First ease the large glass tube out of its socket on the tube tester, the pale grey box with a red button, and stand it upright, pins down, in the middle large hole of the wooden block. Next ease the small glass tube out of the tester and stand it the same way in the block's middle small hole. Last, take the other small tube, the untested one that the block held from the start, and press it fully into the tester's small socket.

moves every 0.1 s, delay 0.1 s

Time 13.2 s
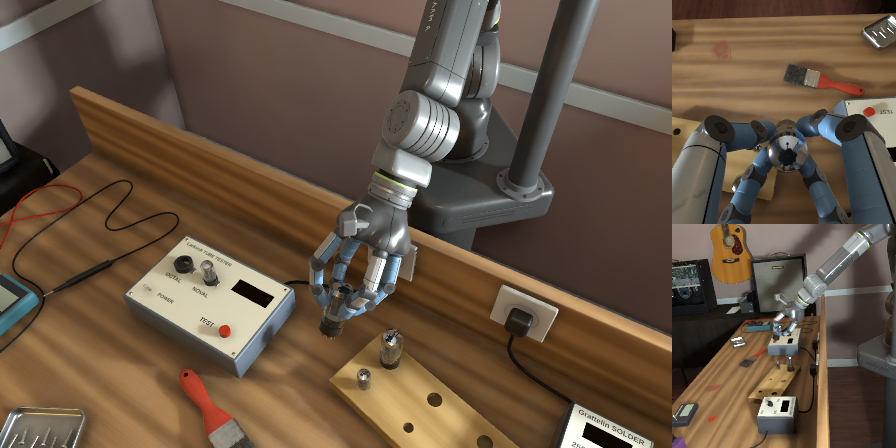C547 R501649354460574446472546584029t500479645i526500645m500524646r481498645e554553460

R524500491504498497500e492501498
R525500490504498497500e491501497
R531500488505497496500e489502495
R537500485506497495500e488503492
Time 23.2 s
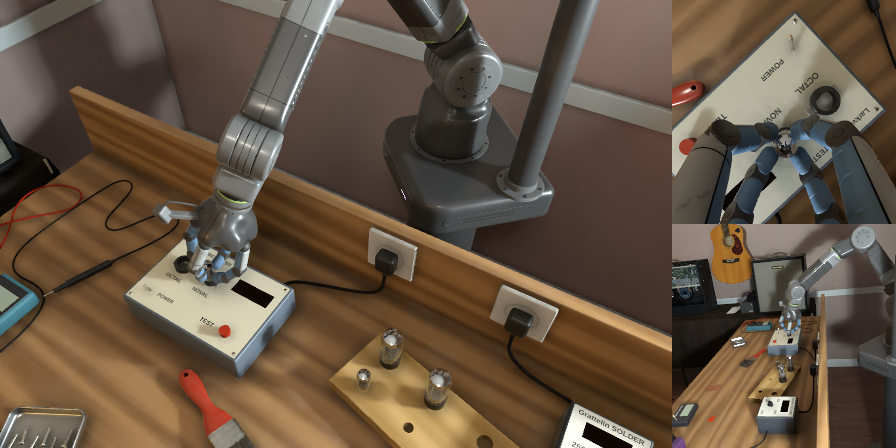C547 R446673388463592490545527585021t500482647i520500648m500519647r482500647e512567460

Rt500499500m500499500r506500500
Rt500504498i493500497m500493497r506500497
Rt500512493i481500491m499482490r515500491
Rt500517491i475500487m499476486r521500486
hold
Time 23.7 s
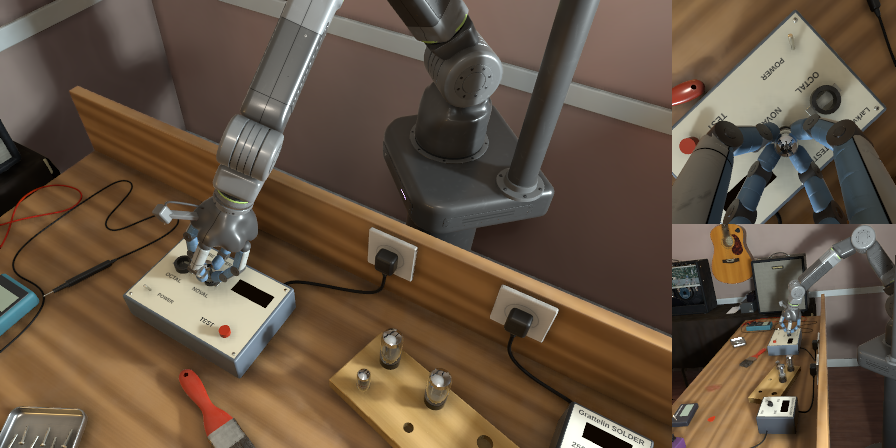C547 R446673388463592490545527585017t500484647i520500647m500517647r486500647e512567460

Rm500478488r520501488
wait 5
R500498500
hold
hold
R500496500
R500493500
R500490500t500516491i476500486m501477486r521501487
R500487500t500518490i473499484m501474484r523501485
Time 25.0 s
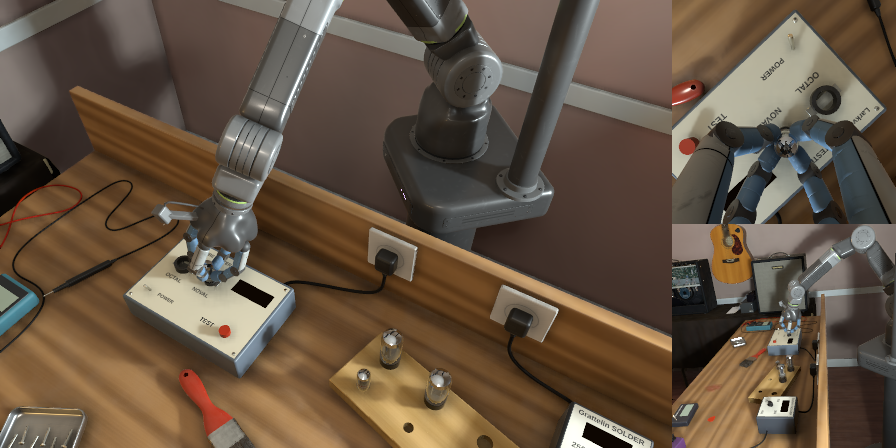C547 R446673388463592491545527585016t500485646i519500646m500516647r486499646e512568460

R500490500t500518489i472499483m501472483r525501484
R500492500t500519489i471499483m501472482
R500494501m501471482
R500497501i470500482m501471481r526501483
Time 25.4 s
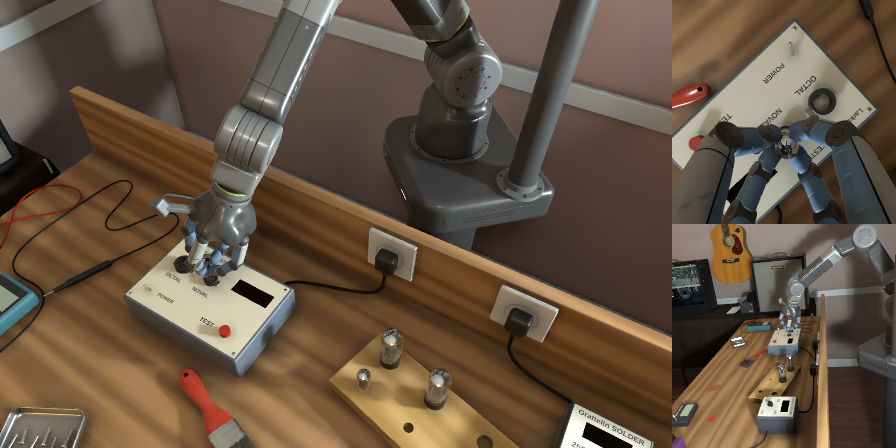C547 R446669388463592490545527585015t500485646i518500646m500516646r487500646e513566461

Rm501470481
Rt500520488i469500481m501470480r527501482
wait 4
R500501500
hold
hold
R502491498t501518489i472500483m501472482r525501484
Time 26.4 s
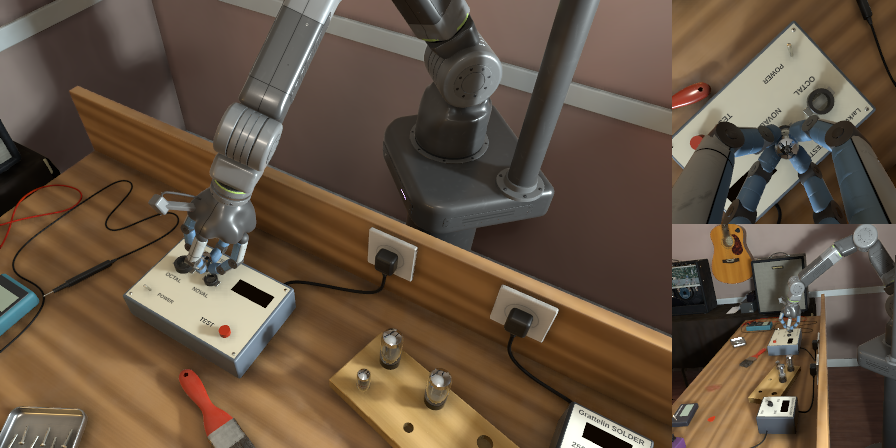C547 R446668388463592490545527585015t500486646i518500646m500516646r487500646e514566461

R506483494499499500500t501517491i473500485m501474484r523501486
R518477484498497503500t501516491i475500486m501475485r522502487
R531479472497495505500t501515491r521502487
R544486461497492508500t501515492i476500487m502476486r520502488
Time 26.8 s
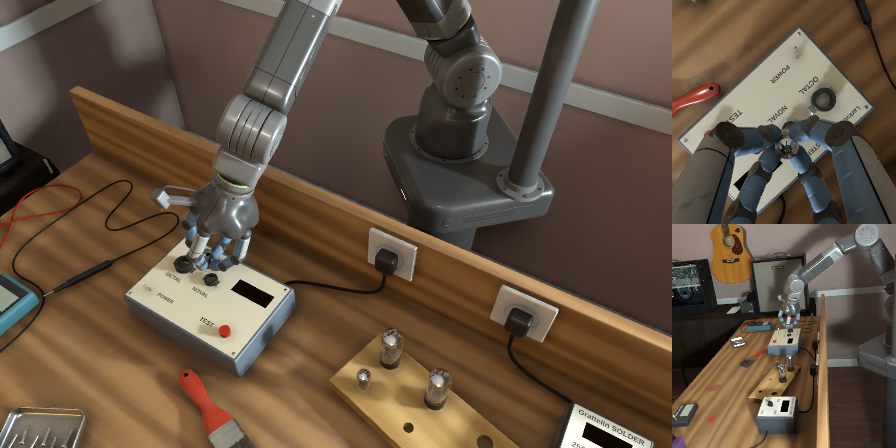C547 R449664386462592489543529586015t500485646i518500646m501517646r487500646e516565461

R549493456496491510500t501515492
R553498454496489510500t501514492i477500487
R555500454495489510500t501514492m501477487r519501489
R556500454495489510500t501514492i477500488
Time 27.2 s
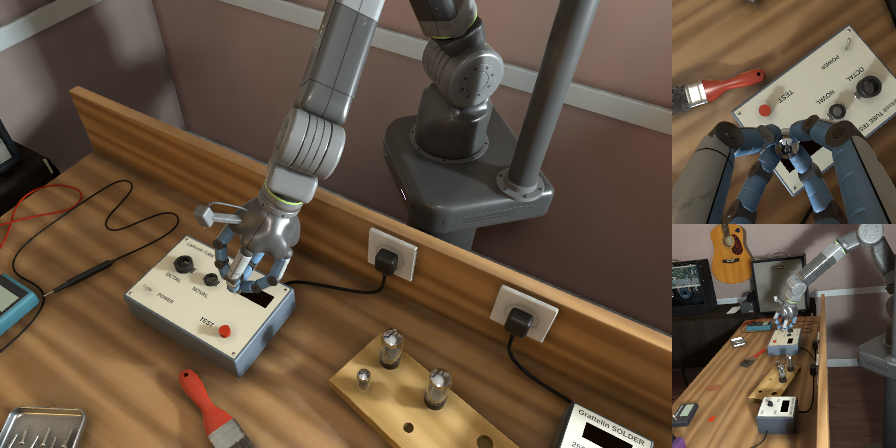C547 R464661372454587481531536588015t500485646i519500646m501517646r487500646e524561457

R557500455496489510500
R557500456498489506500
R558500457500489502500
R558500458503489496500
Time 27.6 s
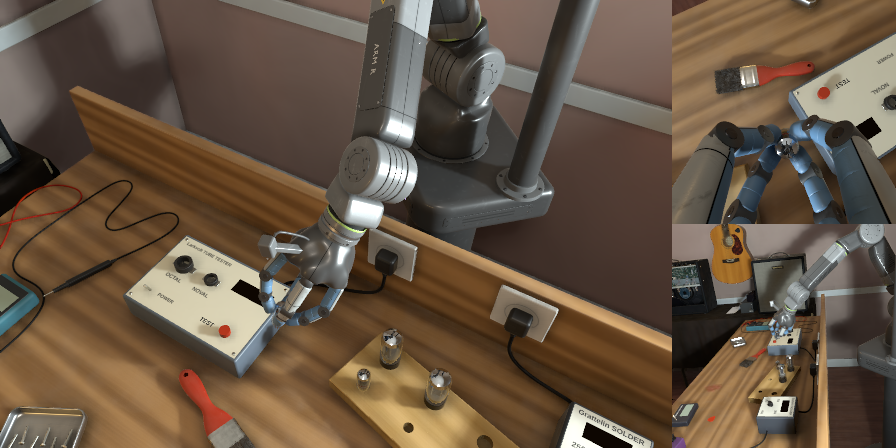C547 R482661357449581472516541590015t500485646i519500647m501517647r487500646e529561451

R559500458506489492500
R559499459508489490500
R560499461508489489500
R560499462508488489500e497517470
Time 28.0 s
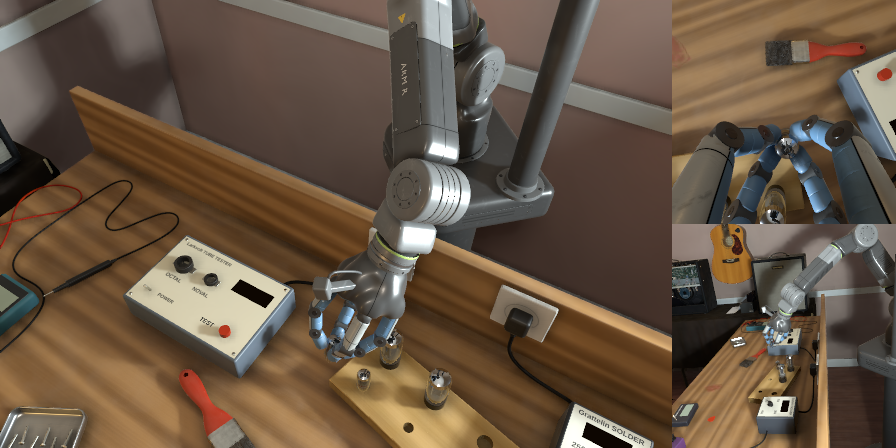C547 R501661343459586471508535593015t500485646i519500647m501517647r487500646e528564444

R559501463508489489500e505517467
R553510467507490490500e507518466
R543521474505492492500
R527527484t501514493
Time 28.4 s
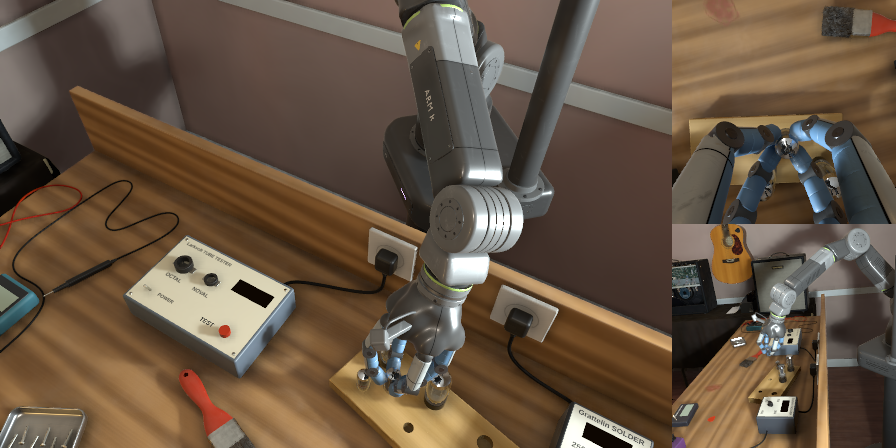C547 R519662332472593475501526596015t500485646i519500647m501517647r487500646e528570434

R515527491
R505518496t501514493
R502510499500500500500t501514493
Rt501514493
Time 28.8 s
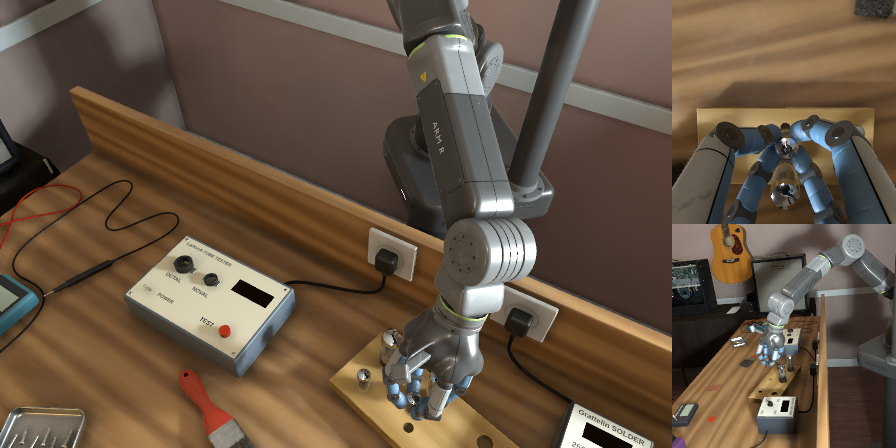C547 R524670329476594476499525597015t500485646i519500647m501517647r487500646e528574427

Rt501514493r518501490
Rt501514492
R499500500t501514492
Rt501514492i477501487
Rt501514492
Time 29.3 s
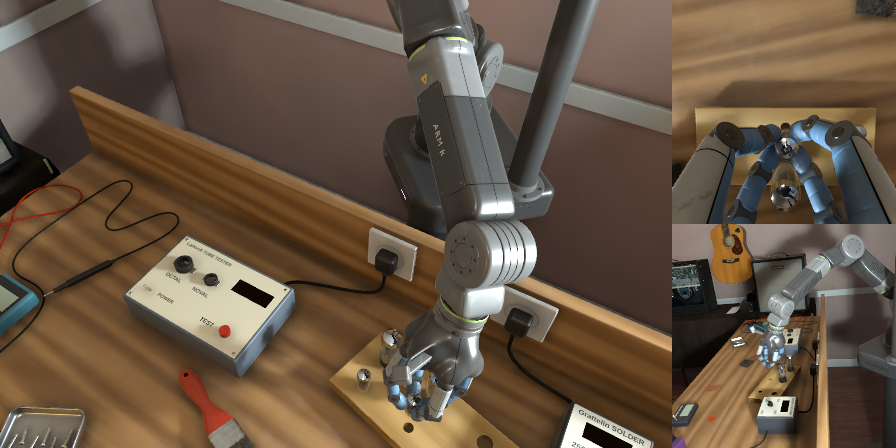C547 R525670329476594476499525597015t500485646i519500647m501517647r487500646e528575427

Rt501514492
R499500500t501514493
Rt501514493
Rt501514493
Rt501514492
Rt501514492
Rt502514492
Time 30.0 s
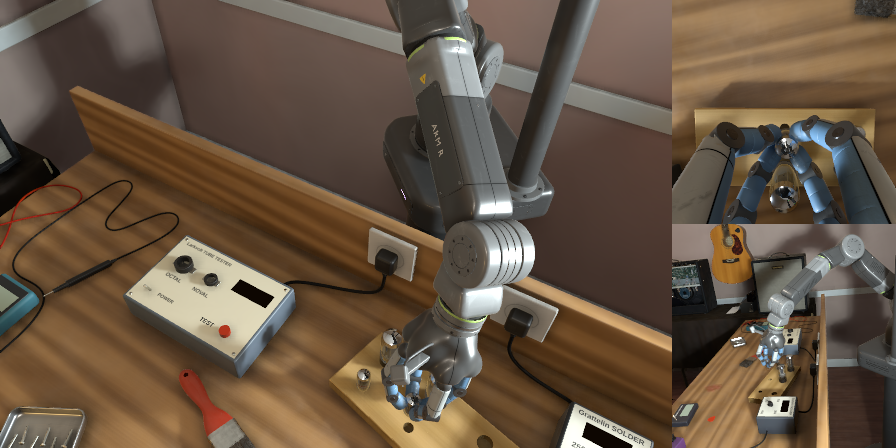C547 R524670329476594476499525597015t500485646i519500646m501517647r487500646e528575427

R501502500498500503500t502514493
R503506501493500508500t502514493
R504513502491500510500t502514493
R504522502t502514492
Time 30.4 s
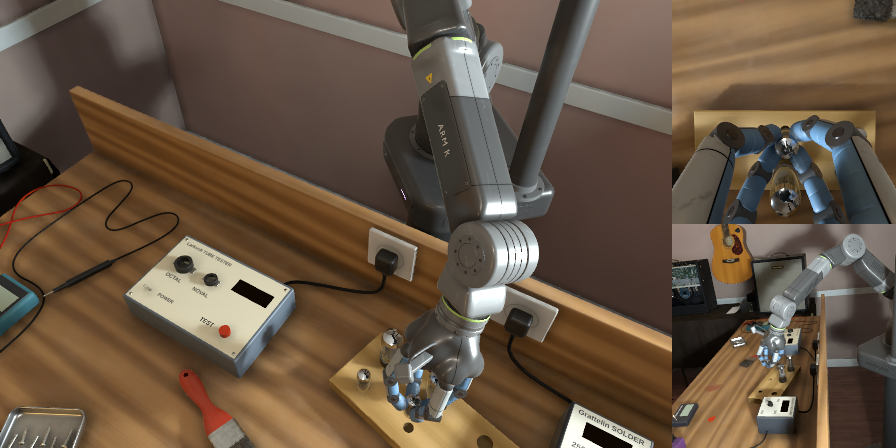C547 R524671329471592472498528596015t500485646i519500646m501517647r487500646e529574427

R502527501t502514492i477500488
R501528500t502514492
R500524501t502514493
R500517500t502514492i477500487
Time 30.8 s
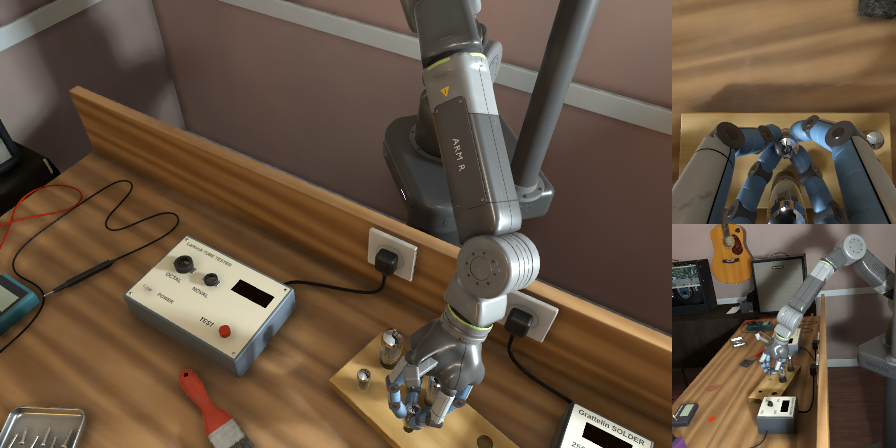C547 R525679329467589468496532595015t500485646i519500647m501517647r487500646e532574425

R501511501t502514492
R502506501t502514492
R502503502t502514492r517502490
R502502502501500499500t502514492
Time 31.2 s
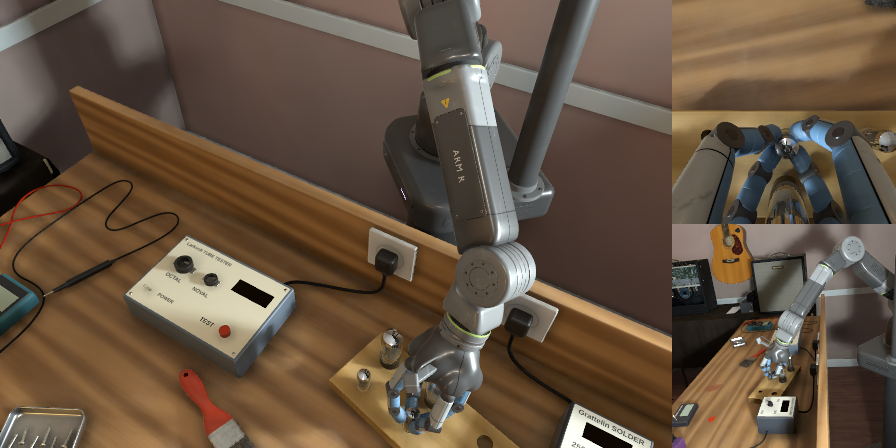C547 R525683329467589468496532595015t500485646i519500646m501517647r487500646e532576423

R500502500504500497500t502514492
R497502497508500492500t502513492
R495502495509500491500t502513492r517501490
Rt502513492
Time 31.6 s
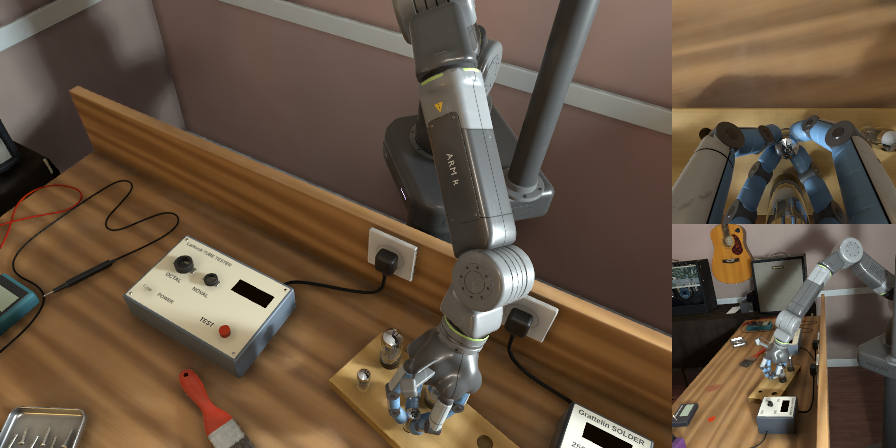C547 R525684329471592473497528596015t500485646i519500646m501517647r486500646e530577423

R498501498503500496500t502514493i477500488m501476486
Rt502514493
Rt502513493
Rt502514493
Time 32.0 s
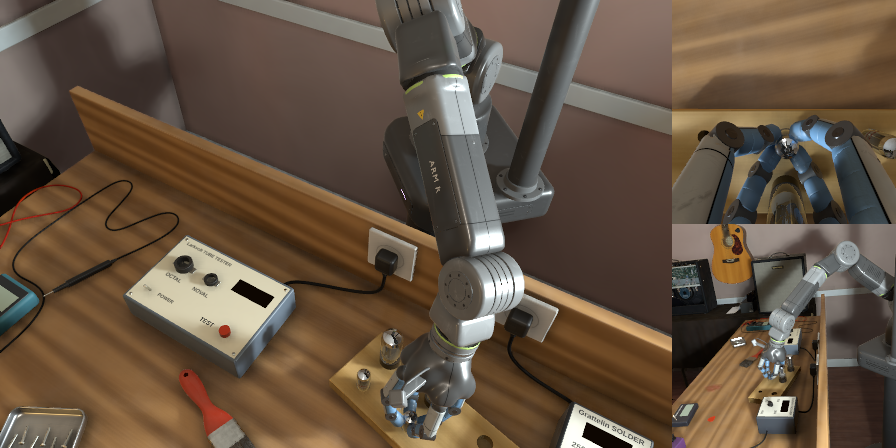C547 R524684329475594477499524597015t500485646i519500646m501517647r486500646e527580422

Rt502514493
Rt502514493
R501500500t502514493
Rt502514492
Rt502514492
Rt502514492
Rt502513493i477501487
Rt502513493
Rt502513493r517501491
Rt501510494i482500491m500482490r513501493
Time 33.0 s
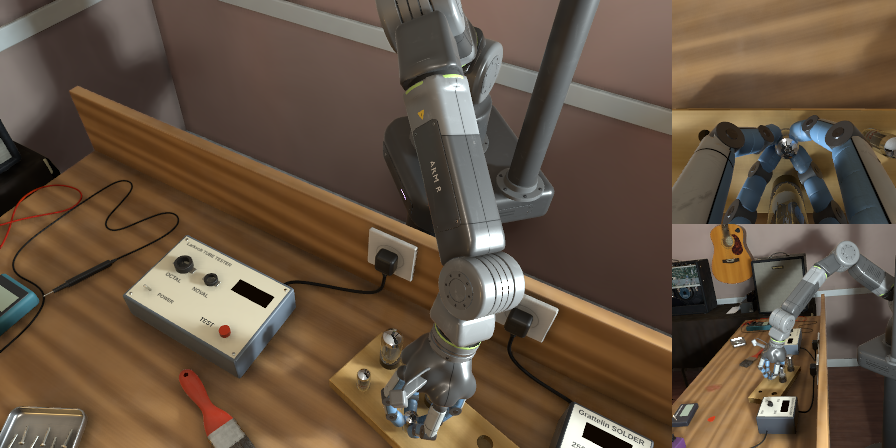C547 R525684329476594477499524597015t500485646i519500646m501517647r486500646e527580422

Rt500504498i494500497m500494497r504500498
Rt500499500i501500500m500501500r499500500
Rt500499500i501500500m500501500r499500500
Rt500498500i501500500m500501500r498500500
Rt500498500i502500500m500502500r498500500
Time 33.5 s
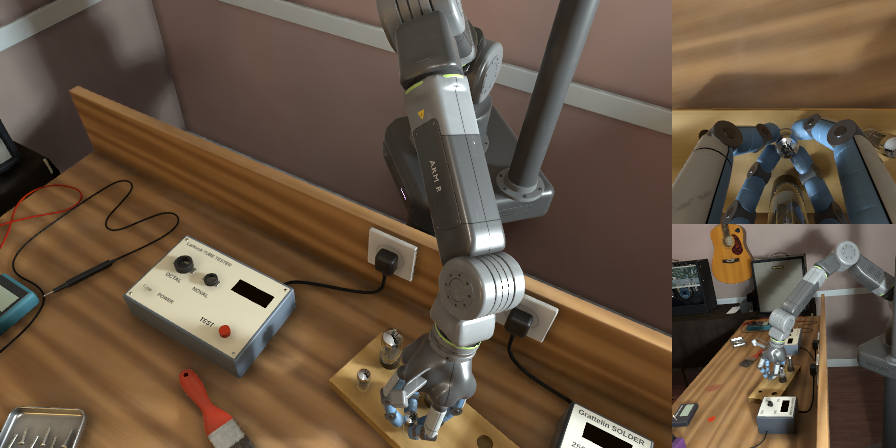C547 R525684328476594477499524597020t500483646i521500647m500519647r485500647e527580422

Rt500494500i505500500m500505500r493500500
Rt500491500i508500499m500509499r490500500
Ri506500500m500507500
Ri502500500m500504500
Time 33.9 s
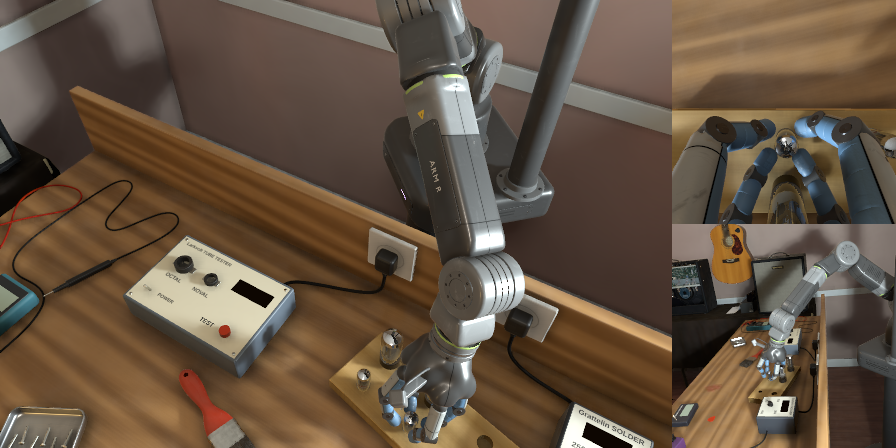C547 R525684329476594477499524597032t500476646i526500646m500524647r478500646e527580422

R500498500
R500490500
R500478500
R500461500
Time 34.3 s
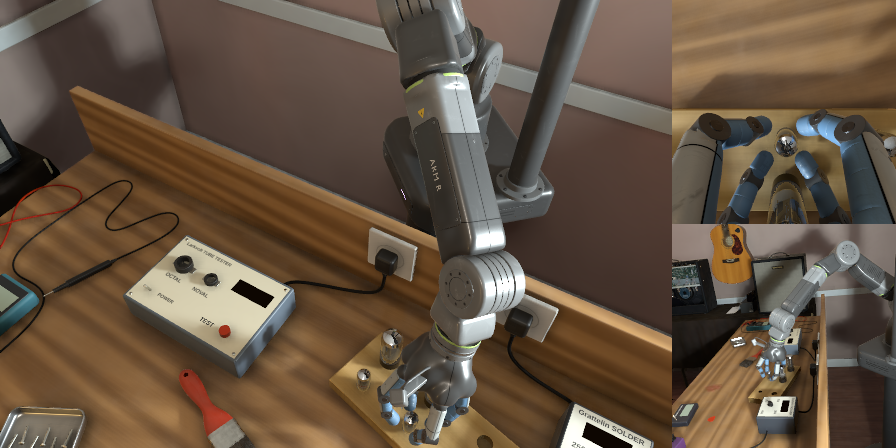C547 R525683329476594477499524597037t500474646i527500647m500526647r474500647e527580422

R498449502
R489449511
R478459523
R466477535
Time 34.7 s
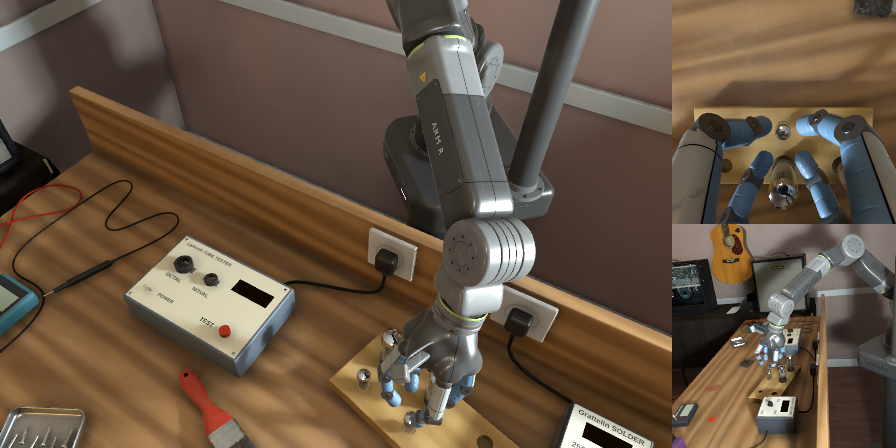C547 R523668330476594476499524597037t500473646i527500647m500526647r474500647e528575427

R461492540
R464501536
R472504528
R484503517
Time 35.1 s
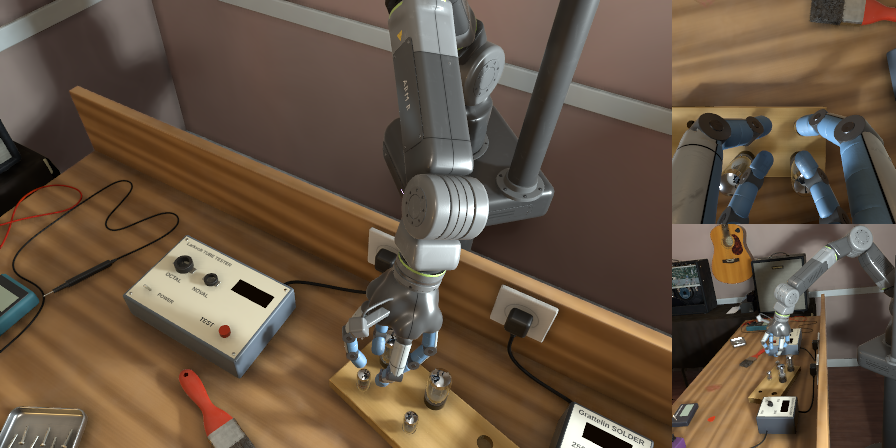C547 R512665342475594476499524597037t500473646i527500647m500526647r474500647e526568439

R492502508
hold
hold
hold
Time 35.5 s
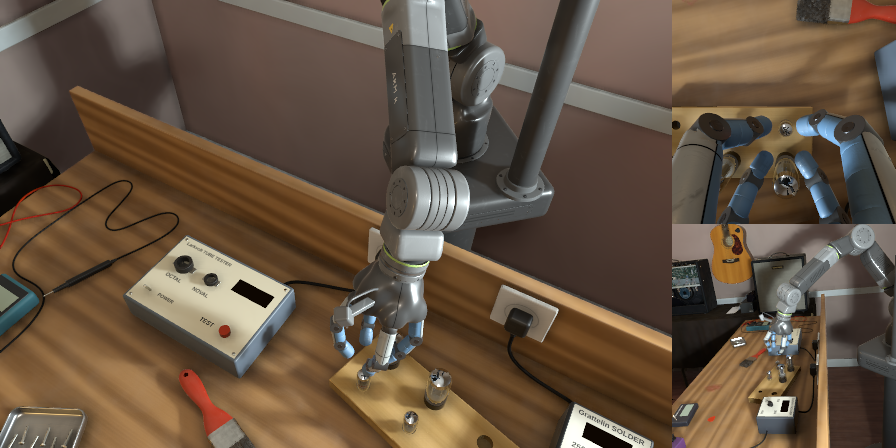C547 R509665345476594476499524597037t500473646i527500647m500526647r474500647e525566442

R500500500
R500504500
R500511500500499500500
R499520500
R499528500
R499533500
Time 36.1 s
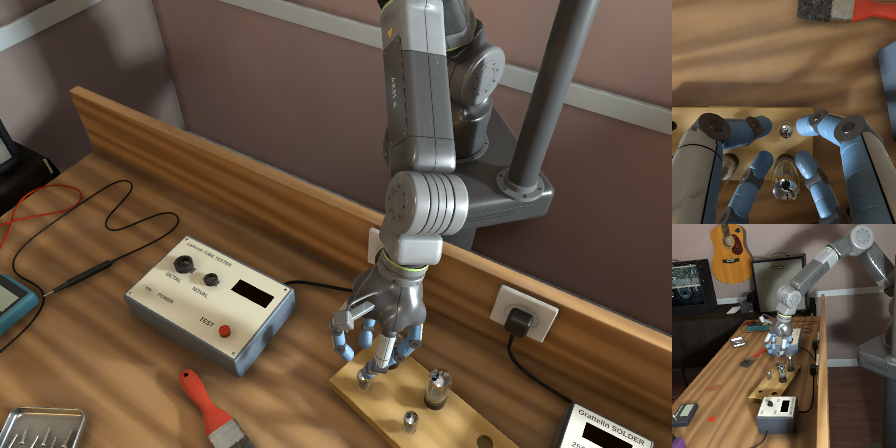C547 R509668345476594476498524597037t500473646i527500647m500526647r474500647e525567441

R500536500
R500534500t500505500i495500500m500494500r505500500
R500529501
R500520500i495500500r505500500
